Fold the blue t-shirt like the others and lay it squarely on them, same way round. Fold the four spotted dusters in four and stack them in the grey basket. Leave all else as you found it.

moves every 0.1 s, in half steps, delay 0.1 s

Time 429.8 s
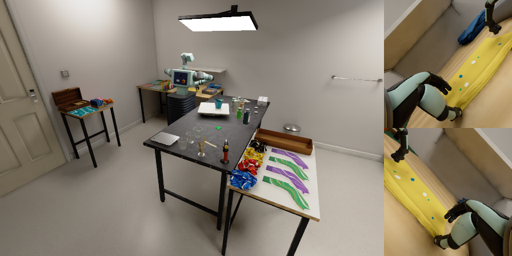C528 R524710999514594531538466586040t513513604i518565605m504565605e573648940 L479710999520594527445534424040t513487605i518434605m504434605e399633999

R500496498
R501492496500498500500 L501492496
R499484496498498500500 L499484496
R499476494496496501500e505476503 L499474494498502502500
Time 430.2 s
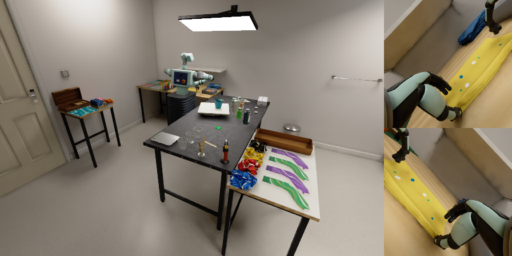C528 R524709999513594531538466586040t513513604i518565605m504565605e573647940 L479709999520594527444534424040t513487605i518434605m504434605e398633999

R497468493493494503500e510466502 L500468492495506505500
R497462497491490502500e512460501 L500462492492512506500
R498460500489484504500e515454497 L501462494492516506500
R499462504489478504500e518450494 L503464497492520508500
